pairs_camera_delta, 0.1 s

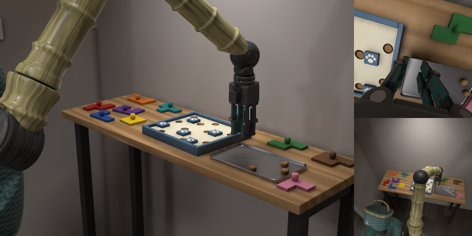R 203 35 1601, 2 95 32, 62 24 -75, 32. Base. Camera 597, -1 -95 -31

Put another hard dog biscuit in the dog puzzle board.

position x=+30 y=+13 z=-44 rotation rx=-0.5 ry=-0.3 rz=-0.2 | base forward=+0 left=+0 turn_left=+0.0
